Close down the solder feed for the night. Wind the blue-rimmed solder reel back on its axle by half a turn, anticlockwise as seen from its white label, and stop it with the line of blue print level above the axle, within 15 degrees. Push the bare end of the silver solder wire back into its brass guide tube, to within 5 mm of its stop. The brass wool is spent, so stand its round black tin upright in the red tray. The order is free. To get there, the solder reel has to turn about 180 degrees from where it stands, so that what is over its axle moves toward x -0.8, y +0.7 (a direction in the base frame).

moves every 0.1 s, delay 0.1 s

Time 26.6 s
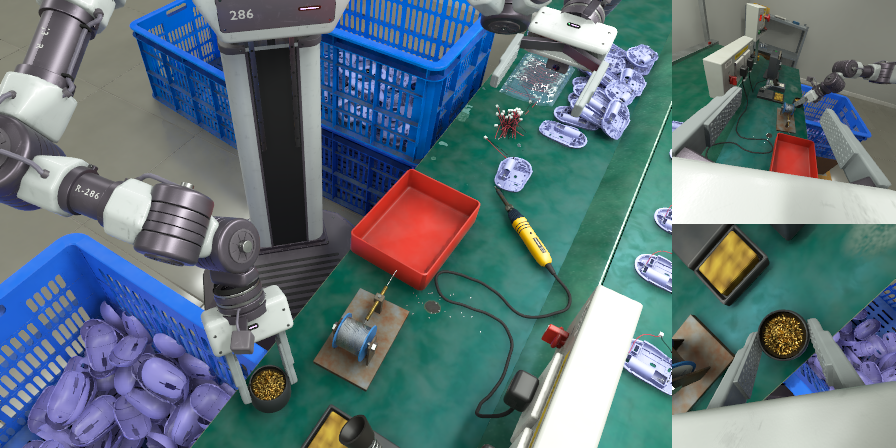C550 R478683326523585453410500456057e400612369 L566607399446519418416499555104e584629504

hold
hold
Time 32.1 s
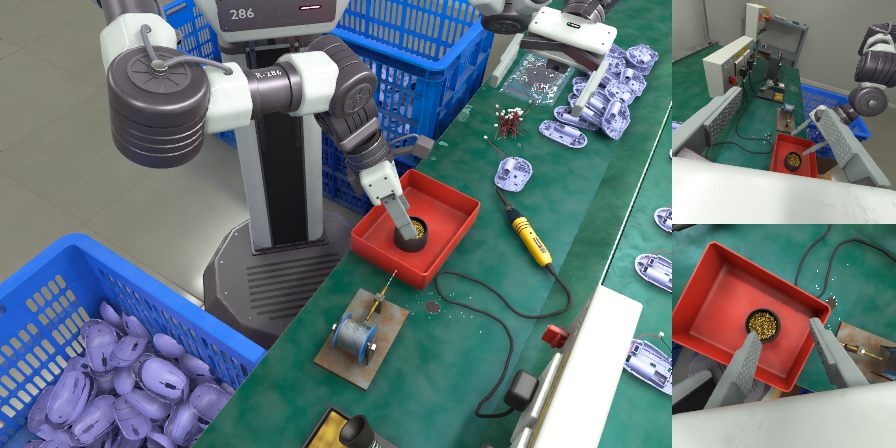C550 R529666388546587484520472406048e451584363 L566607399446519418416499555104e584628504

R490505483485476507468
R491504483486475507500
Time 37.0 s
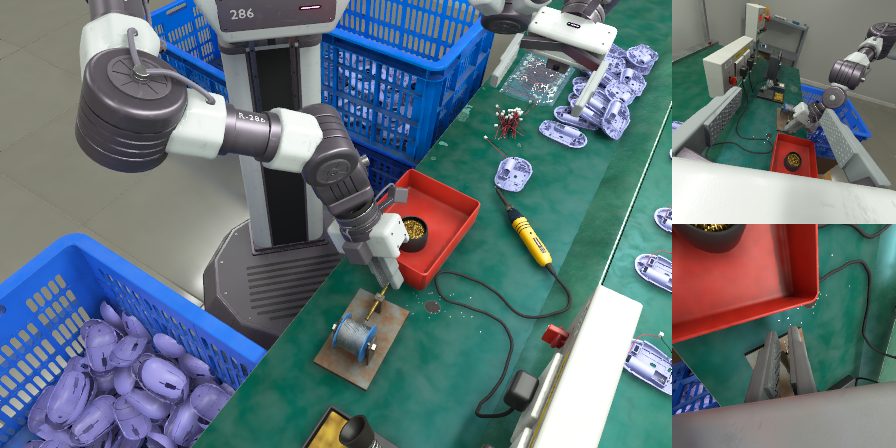C550 R525680369541589478577453456012e447585361 L566607399446519418416499555104e584628504

R505499511
R503499507
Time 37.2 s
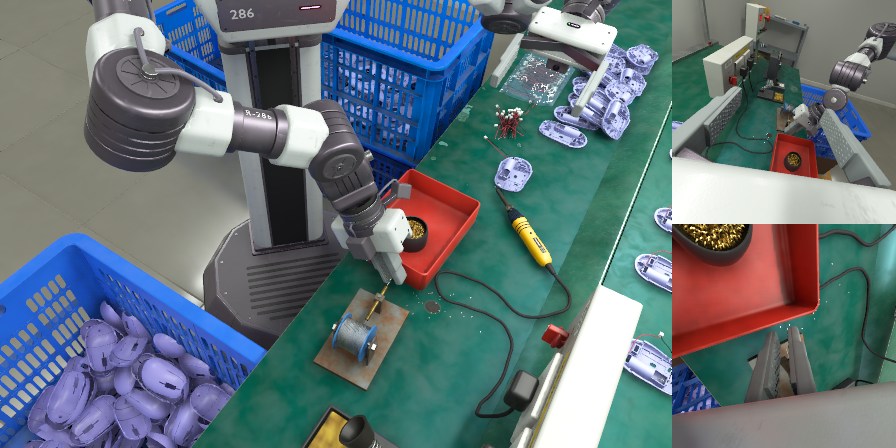C550 R527680371541589478577454456012e449586362 L566607399446519418416499555104e584628504

hold
hold
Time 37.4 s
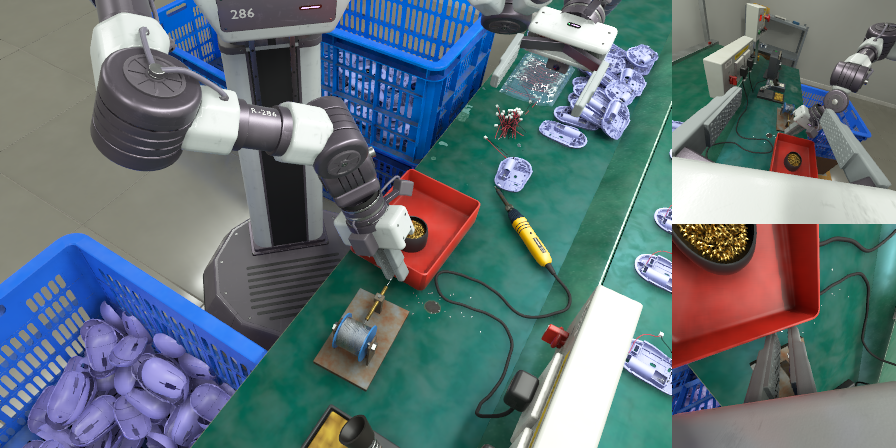C550 R527680372541589478577454456012e449586362 L566607399446519418416499555104e584628504

hold
R496501503
R492502504
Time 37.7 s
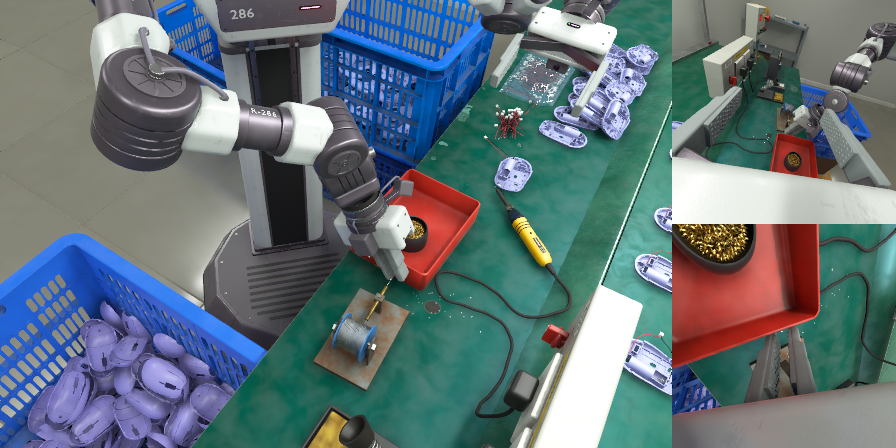C550 R527680372541589478577454456012e449586362 L566607399446519418416499555104e584628504

R491503501
R491502497
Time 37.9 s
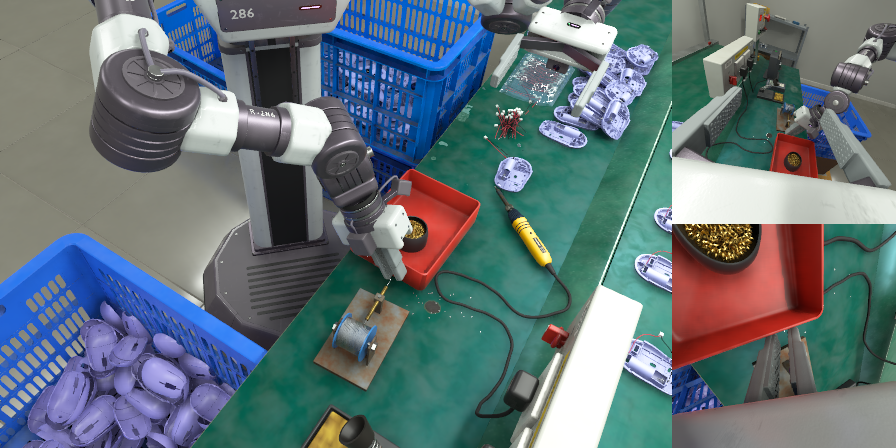C550 R525681372541589478577454456012e448586362 L566607399446519418416499555104e584628504

R493501495
R494500494
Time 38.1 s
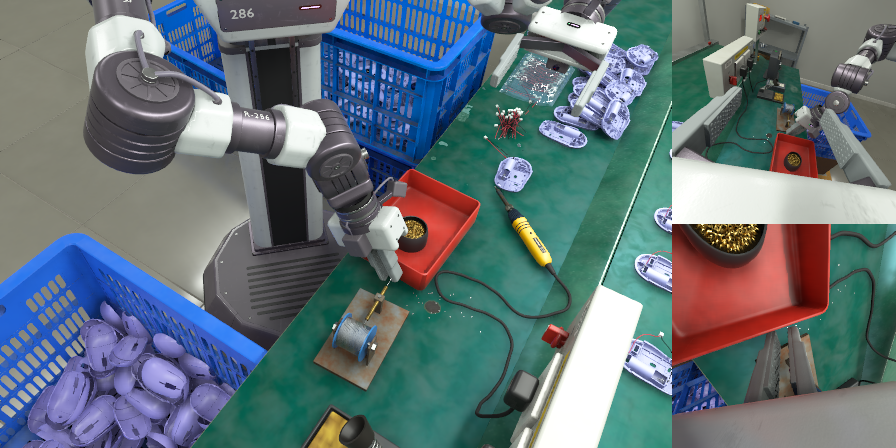C550 R524681371541589478577454456012e446587361 L566607399446519418416499555104e584628504

R495499493
R496499494
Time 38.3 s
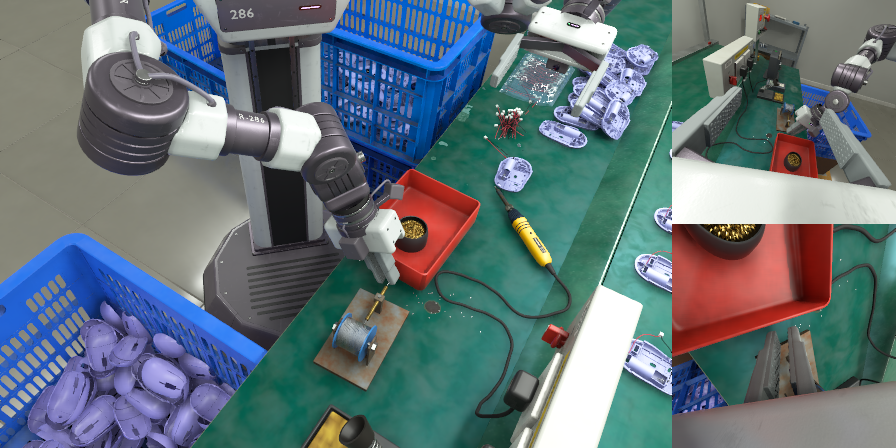C550 R523681370541589478577454456012e445586361 L566607399446519418416499555104e584628504

R497499497
hold
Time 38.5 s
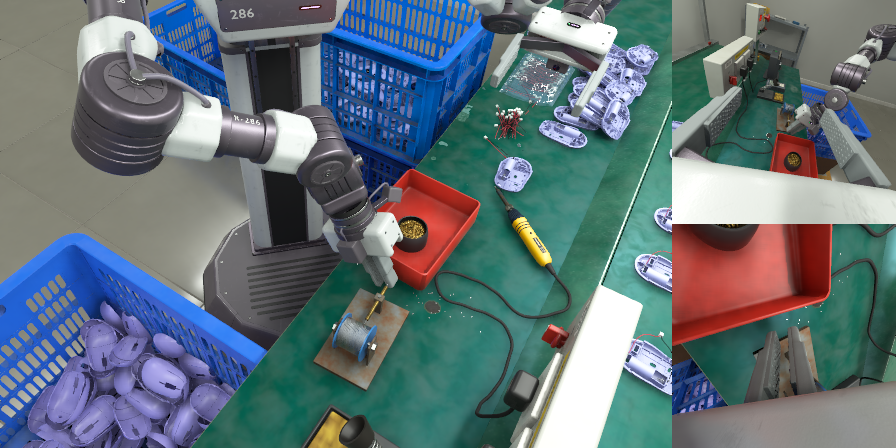C550 R522681369541589478577454456012e444586361 L566607399446519418416499555104e584628504

hold
hold
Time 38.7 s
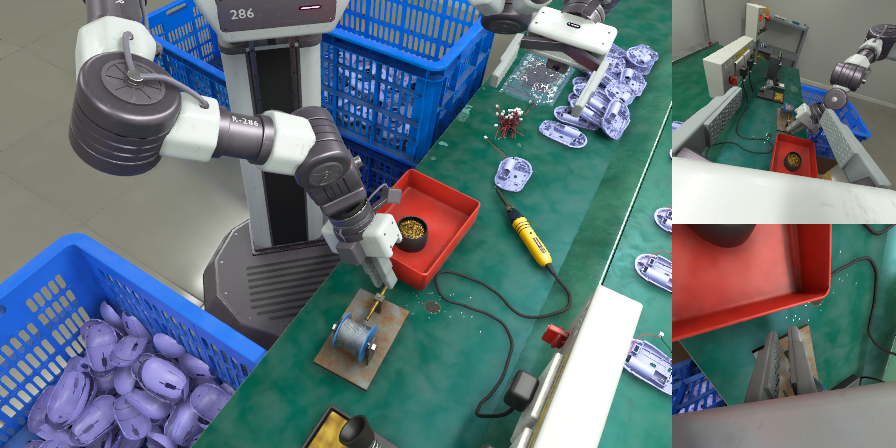C550 R522681369541589478577454456012e444586361 L566607399446519418416499555104e584628504

R500486502500501499500
R500473502501503499500
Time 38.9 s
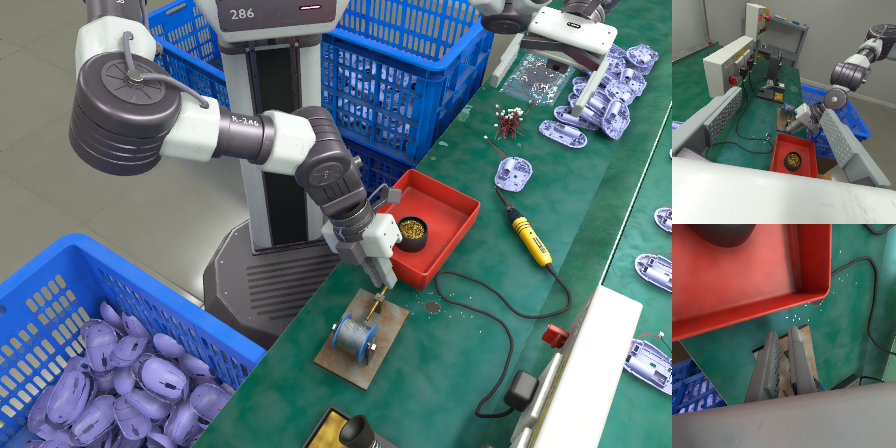C550 R522680369541589478577453456011e444585361 L566607399446519418416499555104e584628504

R497466495505511496500
R492469487509519494508
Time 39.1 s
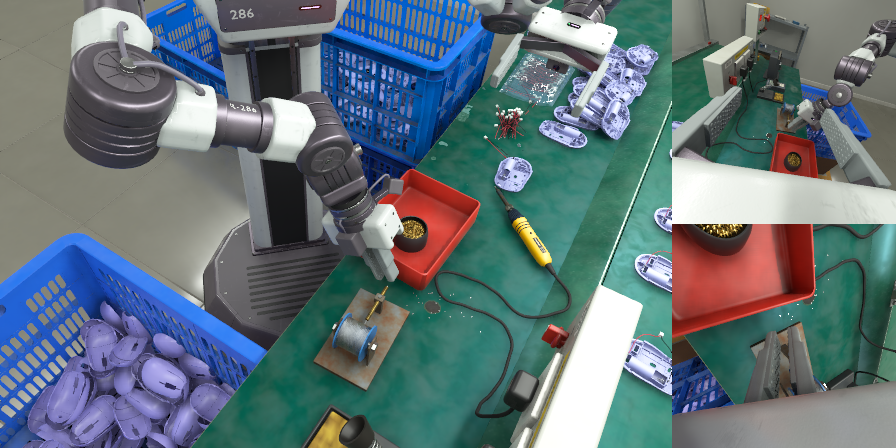C550 R522673369542588478573453451012e443581360 L566607399446519418416499555104e584628504

R489473481512525492500
R489478480513526492500
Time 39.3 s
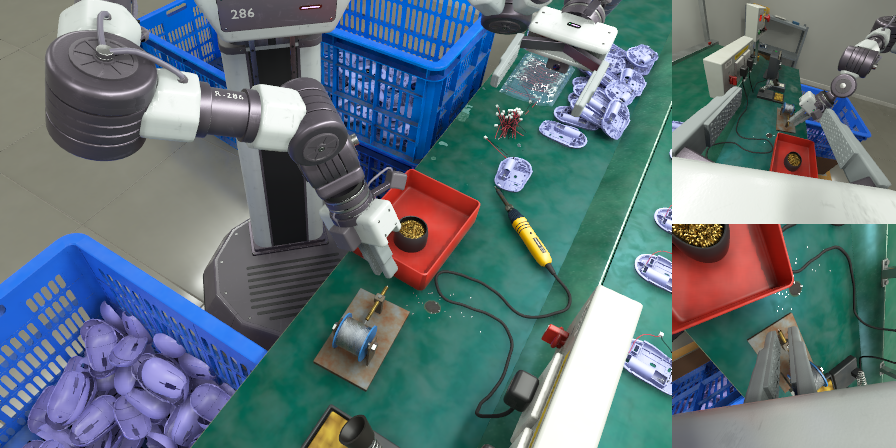C550 R520667365543588478561454435018e438579359 L566607399446519418416499555104e584628504

R489482479513527492500e478495496
R488485477512527492500e478497497
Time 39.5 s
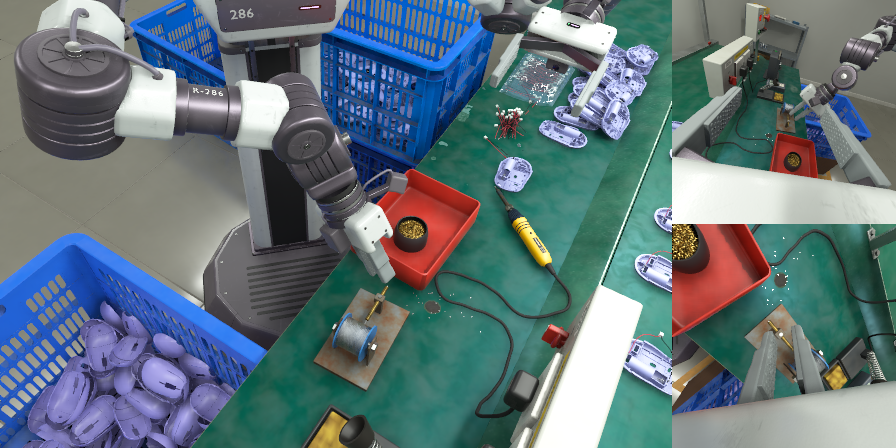C550 R518664360543587478545458421020e433578358 L566607399446519418416499555104e584628504

R487490477512527491500e477500498
R486495476513527491500e476506499
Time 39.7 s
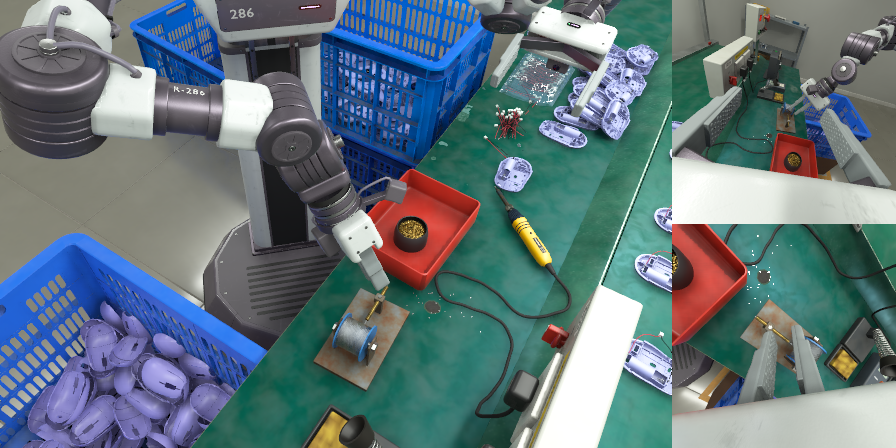C550 R516662355544587477526463411020e428577357 L566607399446519418416499555104e584628504

R486498475513527491500
R486501474513527492500
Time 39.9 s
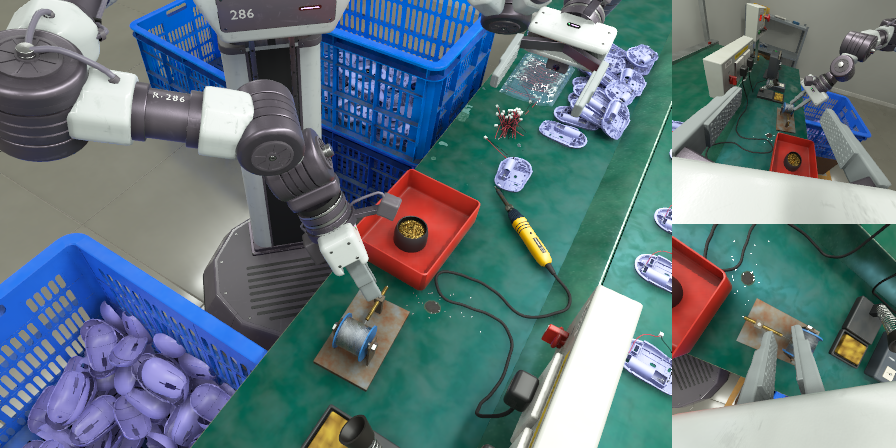C550 R513661350545586477507471405020e423579357 L566607399446519418416499555104e584628504

R486504474512527492500
R486506475512526492500
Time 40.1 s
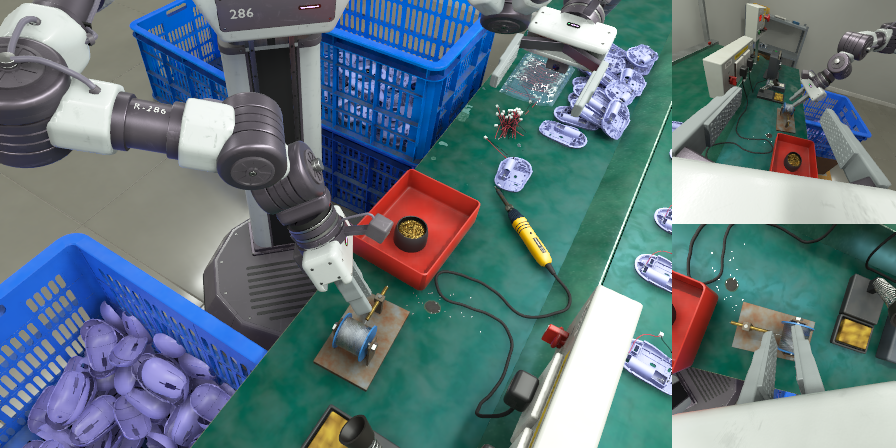C550 R511662345545586476487480403020e420581357 L566607399446519418416499555104e584628504

R487507476511525491500
R488507478511523492500
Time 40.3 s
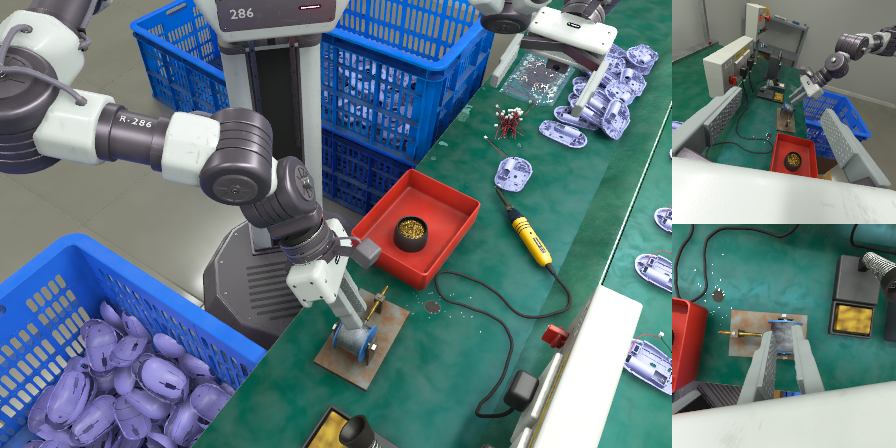C550 R508664340546585475469489406020e416584358 L566607399446519418416499555104e584628504

R490506483509518494500
R493504489506512496500
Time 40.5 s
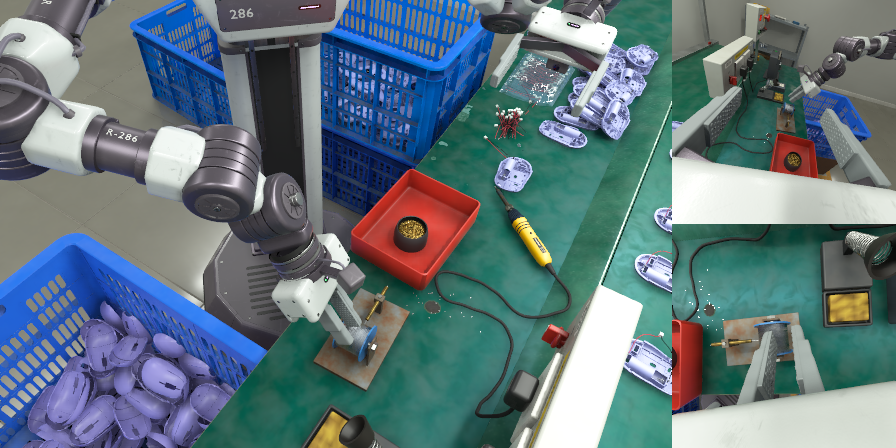C550 R506665336546585475456497410020e414587358 L566607399446519418416499555104e584628504

R496502495502507498500
hold
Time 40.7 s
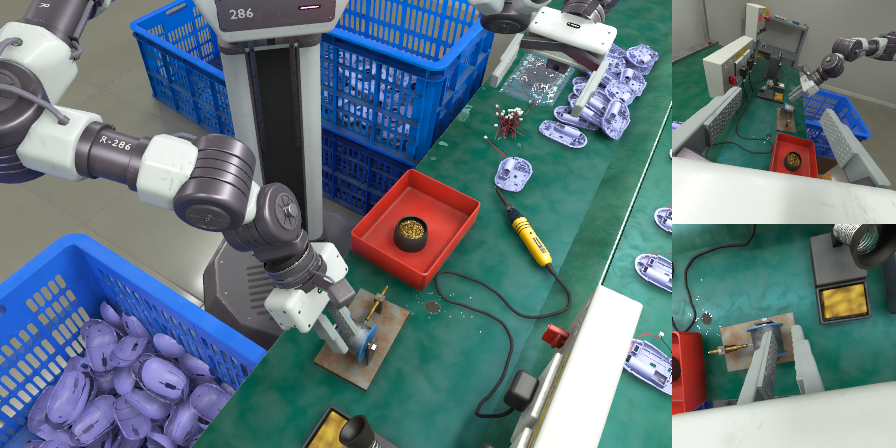C550 R505666334546585474451500413020e413588359 L566607399446519418416499555104e584628504

hold
hold
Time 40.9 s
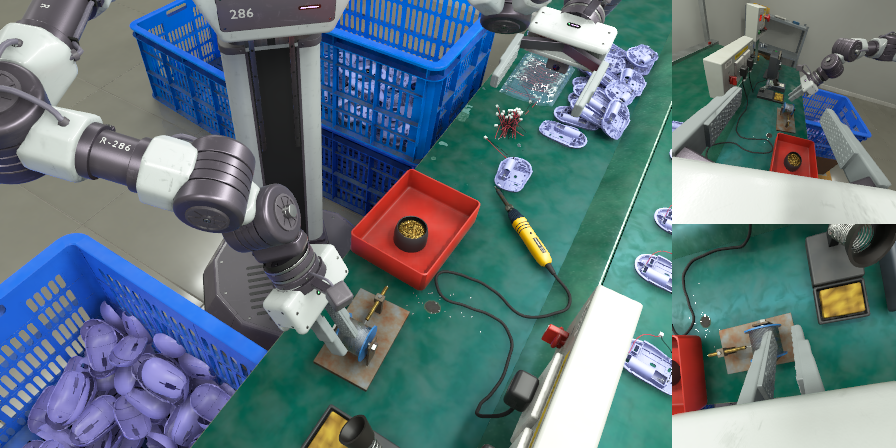C550 R505666334546585474450500413020e413588359 L566607399446519418416499555104e584628504

R499501501
R500506500
R500509500
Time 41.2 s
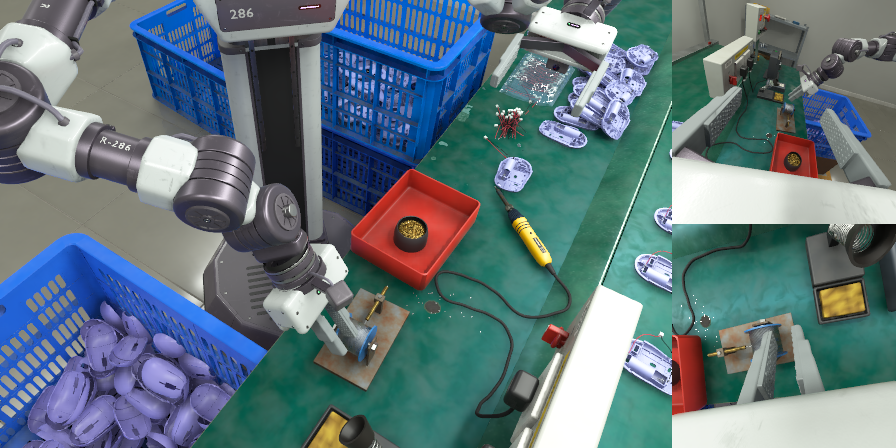C550 R505666334546585473451500413020e413588359 L566607399446519418416499555104e584628504

R500510500
R499507501
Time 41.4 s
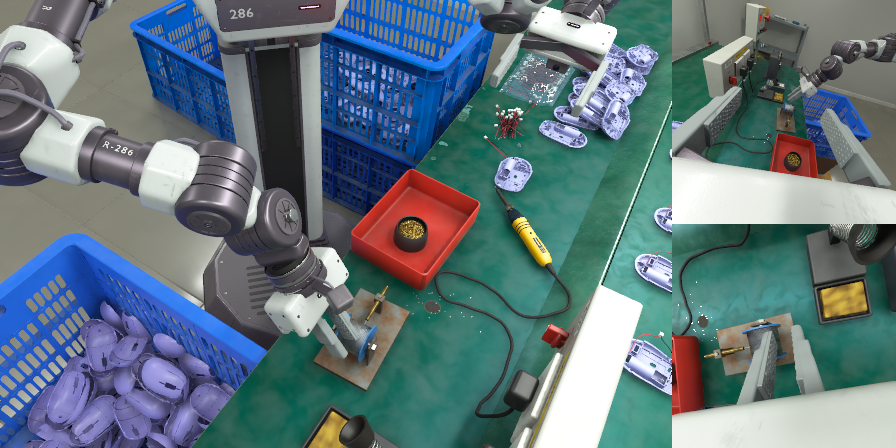C550 R506668334546585474451500413020e414590359 L566607399446519418416499555104e584628504

R499505501
R500502503
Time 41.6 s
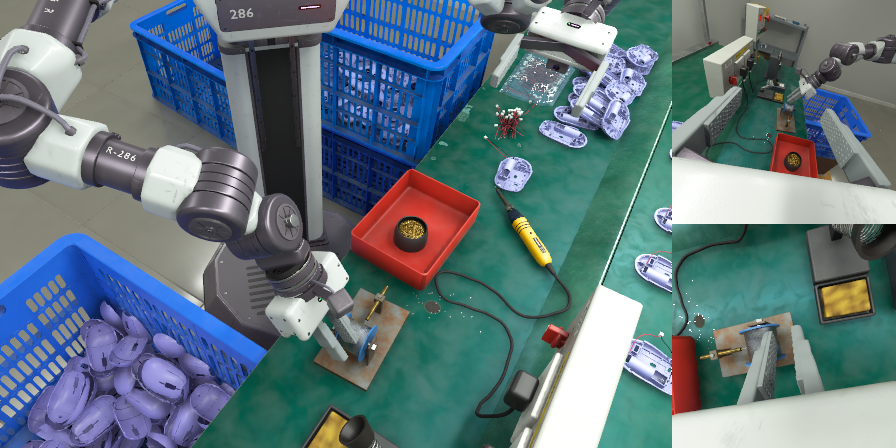C550 R506670334546585473451499413019e414590359 L566607399446519418416499555104e584628504

R502499507
R504498510
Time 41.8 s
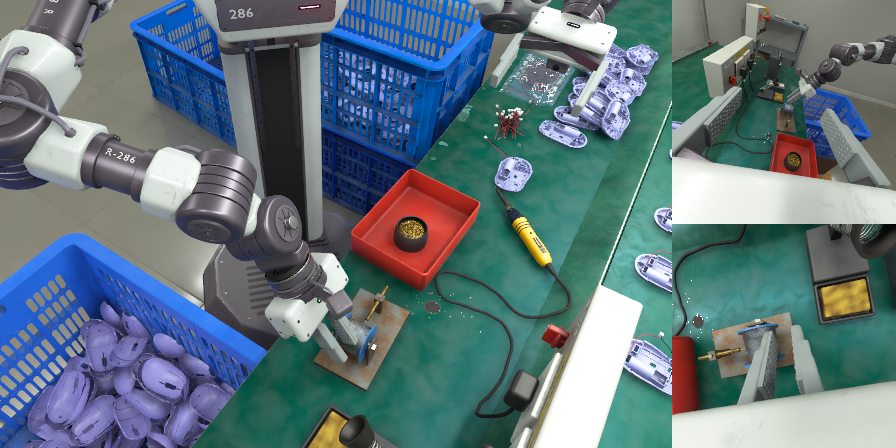C550 R506670334546585473450499413019e414590359 L566607399446519418416499555104e584628504

R504500511
R504502511
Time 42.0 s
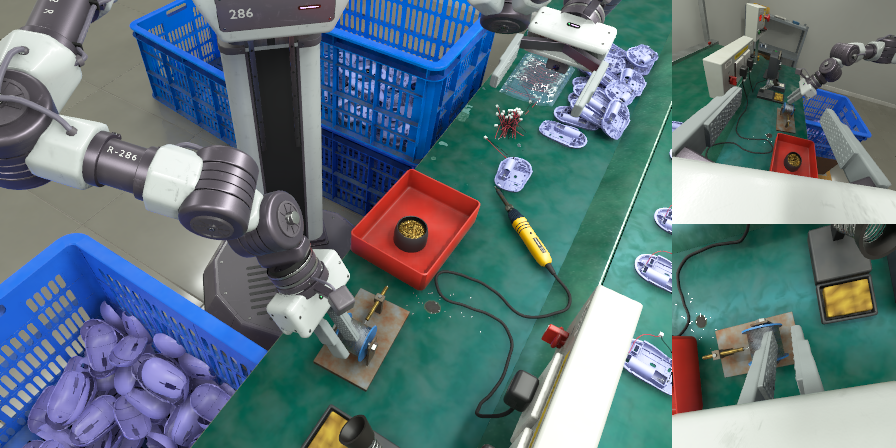C550 R507669336546585473450499413019e415590359 L566607399446519418416499555104e584628504

R504503510
R504504510
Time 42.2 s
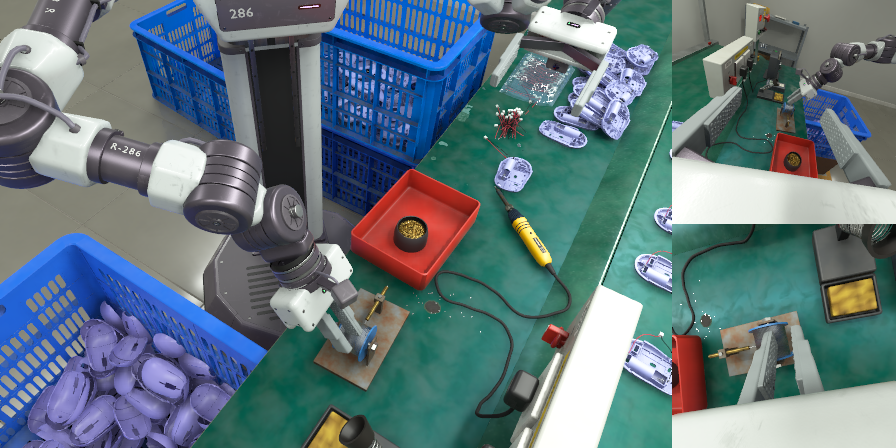C550 R508668338546584473450500413019e415590359 L566607399446519418416499555104e584628504

R504504510
R503504510
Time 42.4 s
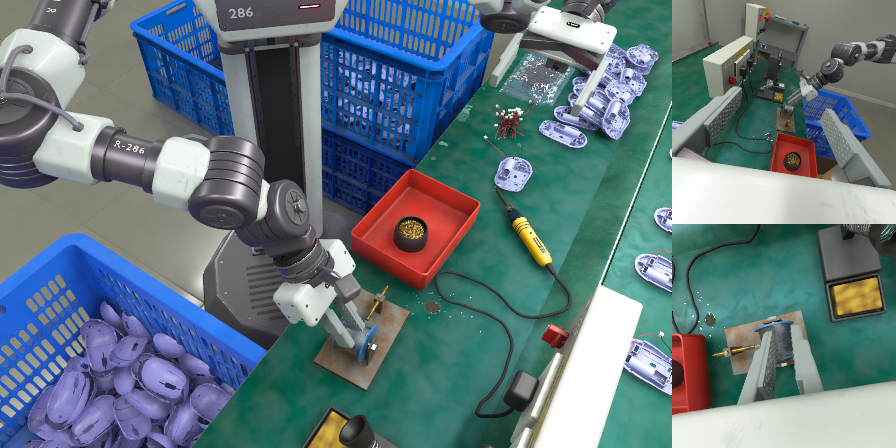C550 R509668339546584473451500413019e416590359 L566607399446519418416499555104e584628504

R503502509
R503501508
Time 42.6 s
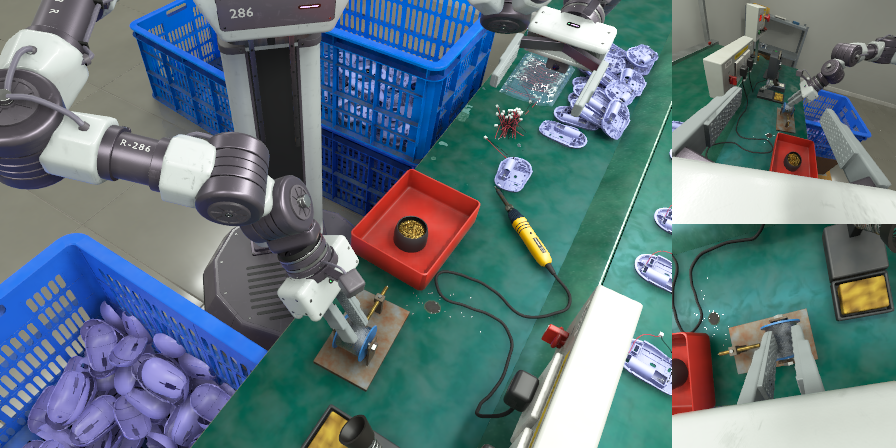C550 R510669341546585474451500413020e417591359 L566607399446519418416499555104e584628504

R503499509
R504500510
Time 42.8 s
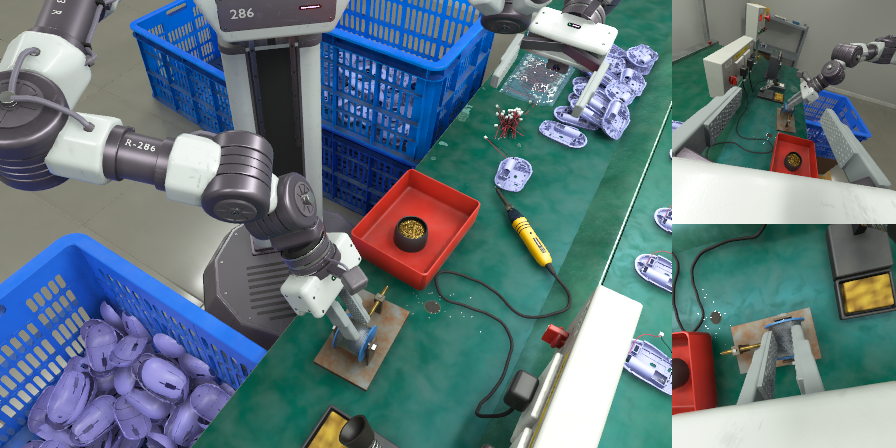C550 R510669342546585473450499413020e418591359 L566607399446519418416499555104e584628504

R504502511
R504502510
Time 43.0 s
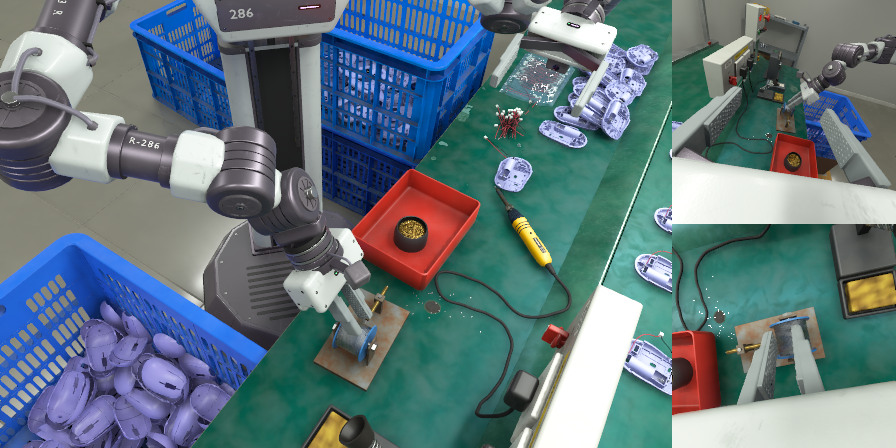C550 R511668344546585473451499413020e419591359 L566607399446519418416499555104e584628504

R503503509
R503503508
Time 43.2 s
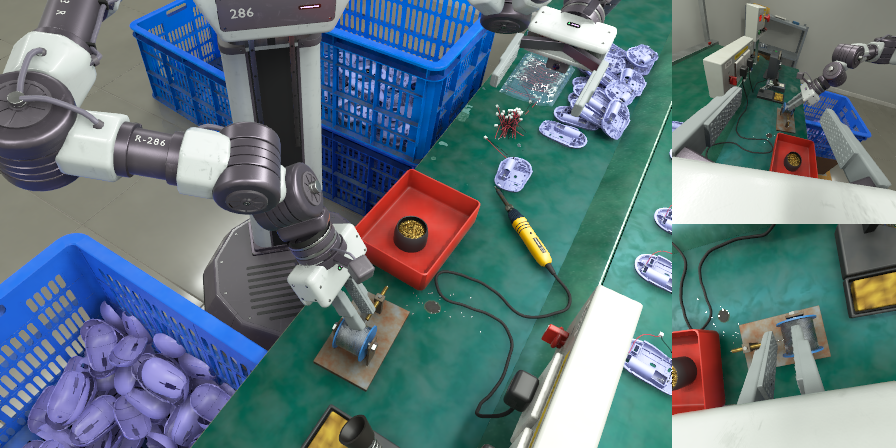C550 R512669346546585473451499413020e420591359 L566607399446519418416499555104e584628504

R503504509
R503504508
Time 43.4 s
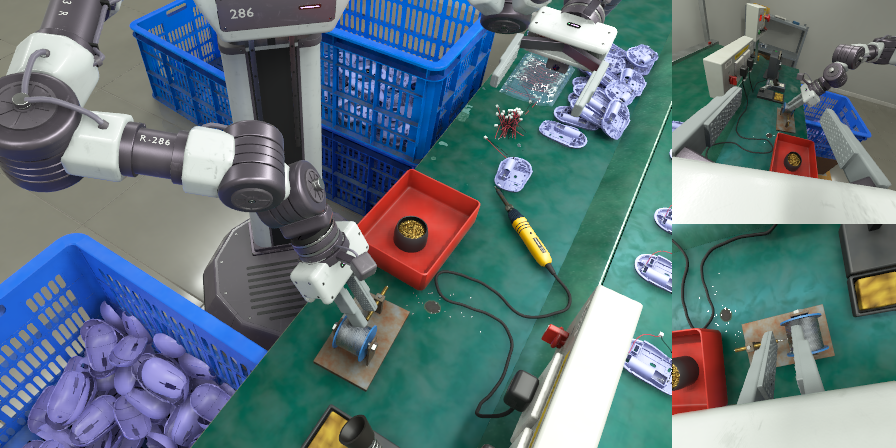C550 R513669347546585473451499413019e421592359 L566607399446519418416499555104e584628504

hold
hold
